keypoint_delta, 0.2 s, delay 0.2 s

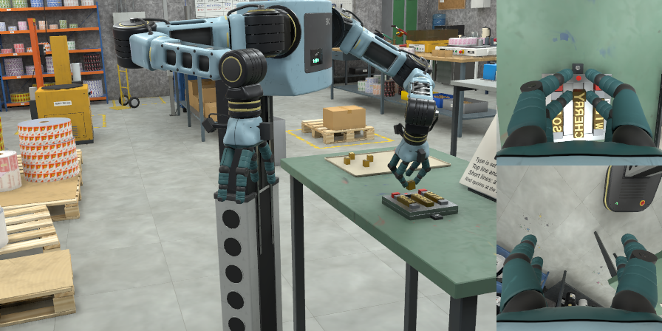R -13 299 999, 0 100 0, 46 0 89, 112, tips 19 -66 131, 19 66 131, -19 66 131, -19 -66 131. L 423 434 1469, 0 90 43, 96 -13 26, 16, tips 19 16 132, 19 -16 131, -19 -16 131, -19 17 131. Base. Camera 1369, -1 25 97, 100 4 0

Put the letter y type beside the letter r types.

R500500500500500500500500500t500500500i500500500m500500500r500500500 L505511499492501500501499502t500500500i500500500m500511496r500488496 B500500500
